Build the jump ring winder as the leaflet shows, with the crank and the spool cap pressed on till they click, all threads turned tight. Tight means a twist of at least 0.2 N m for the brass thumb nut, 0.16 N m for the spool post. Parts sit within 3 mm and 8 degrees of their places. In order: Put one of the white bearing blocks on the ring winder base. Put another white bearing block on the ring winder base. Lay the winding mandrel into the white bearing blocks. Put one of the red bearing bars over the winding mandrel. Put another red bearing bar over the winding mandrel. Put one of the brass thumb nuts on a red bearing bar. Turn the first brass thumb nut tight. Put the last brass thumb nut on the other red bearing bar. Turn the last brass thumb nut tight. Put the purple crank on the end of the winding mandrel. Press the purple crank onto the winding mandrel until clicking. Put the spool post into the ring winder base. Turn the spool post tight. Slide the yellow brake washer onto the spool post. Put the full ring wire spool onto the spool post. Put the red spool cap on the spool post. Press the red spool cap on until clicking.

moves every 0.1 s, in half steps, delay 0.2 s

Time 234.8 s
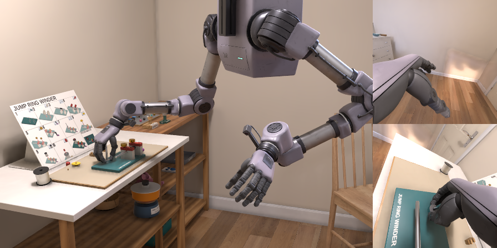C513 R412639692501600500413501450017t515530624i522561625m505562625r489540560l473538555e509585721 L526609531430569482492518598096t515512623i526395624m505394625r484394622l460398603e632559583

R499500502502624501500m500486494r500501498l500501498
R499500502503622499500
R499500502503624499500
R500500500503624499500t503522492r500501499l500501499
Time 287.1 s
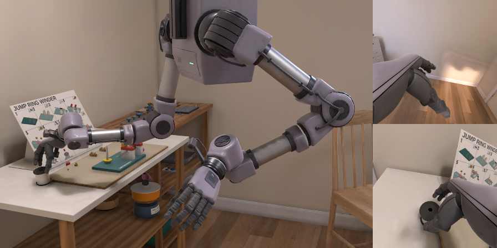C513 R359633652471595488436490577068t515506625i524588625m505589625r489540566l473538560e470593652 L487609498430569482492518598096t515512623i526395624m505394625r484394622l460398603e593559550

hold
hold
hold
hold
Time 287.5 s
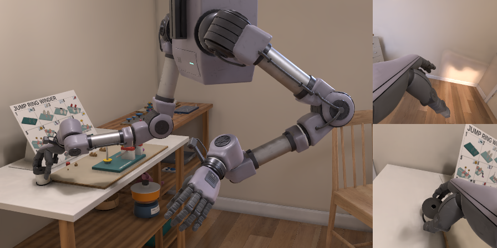C513 R358638651471595487436490576068t515506625i524588625m505589625r489540566l473538560e469593652 L487609498430569482492518598096t515512623i526395624m505394625r484394622l460398603e593559550

hold
hold
R502500501
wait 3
Ri500498500m500498500
Rt500503500i499494500m500495500
hold
Rt500503500i499495500m500495500
Rt500503500i500495500m500495500
Rt500503500i500495500m500495500
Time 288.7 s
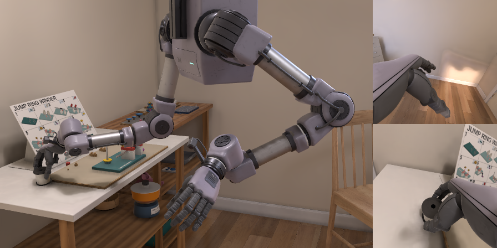C513 R358638652471595487436490576062t515507625i524584625m505585625r489540566l473538560e469593652 L487609498430569482492518598096t515512623i526395624m505394625r484394622l460398603e593559550

Rt500503500i500495500m500495500
Rt500503500i500495500m500495500
Rt500504500i500495500m500495500
Rt500504500i500495500m500495500
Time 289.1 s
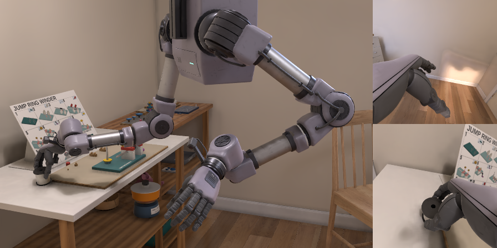C513 R358638652471595487436490576053t515511625i523578625m505579625r489540566l473538560e469593652 L487609498430569482492518598096t515512623i526395624m505394625r484394622l460398603e593559550

Rt500500499i500501500m500495500
Rt500499500i500501500m500495500
Rt500502500i500499500m500499500
Rt501510500i500495500m500498499r500500499l500500499
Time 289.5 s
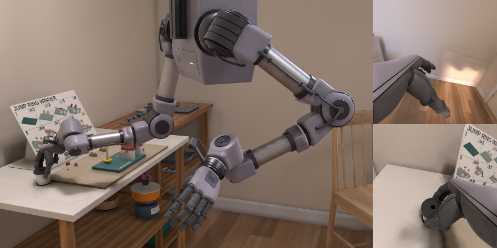C513 R358638652471595487436490576046t515513625i523574625m505573625r489540566l473538560e469593652 L487609498430569482492518598096t515512623i526395624m505394625r484394622l460398603e593559550

Rt501517498i499492499m500496498r500500497l500500497
Rt501519497i499491498m500493497
R500494500t501517497i499491498m500492497r500500497l500500498
R500470500500502500500t502517497i499489498m500490497r500500497l500500498
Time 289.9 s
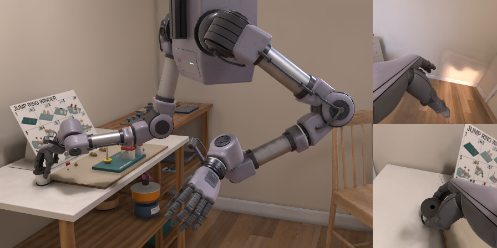C513 R358638652471595487436490576043t515515625i523574626m505572625r489540565l473538558e469593652 L487609498430569482492518598096t515512623i526395624m505394625r484394622l460398603e593559550

R500440500502506501500l500500498
R503410502503512502500r500500497l500500498
R515392510504516505500
R543404529504520505500t501518497m500492498r500501497l500501498
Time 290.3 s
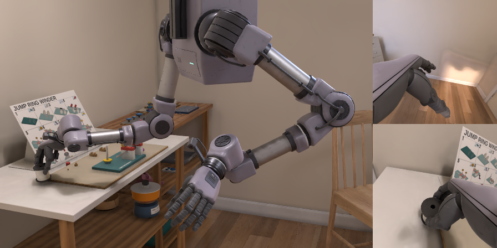C513 R358632652470595488437490577041t515516624i523573625m505571625r489540561l473538556e469593652 L487609498430569482492517598096t515512623i526395624m505394625r484394622l460398603e593559550

R572422550505522503500
R593450566505522503500
R601466573506522506500t502518497r500501498l500501498
R601482576500522507500
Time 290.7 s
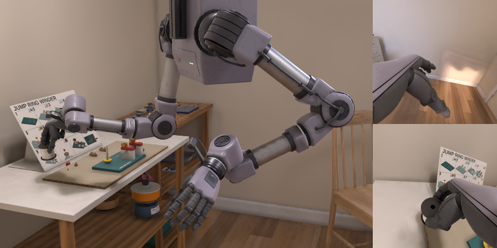C513 R366613657466594495448486584041t514516624i523573625m505571625r488541558l473539553e473594653 L487609498430569482492517598096t515512623i526395624m505394625r484394622l460398603e593559550

R603490577496524507500
R605498581487526509500
R605504581479528511500
R600512577475528510500
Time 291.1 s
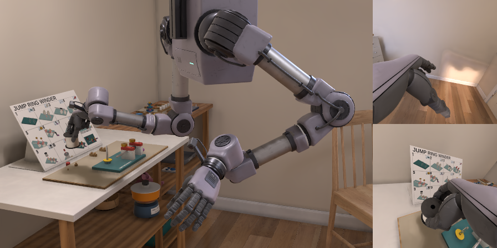C513 R386608673461592501463484592041t514516624i523573625m505571625r488542556l472540551e490594667 L487608498430569482492517598096t515512623i526395624m505394625r484394622l460398603e593559550

R591516569477524507500
R570520551483516504500
R549524535
R523516517
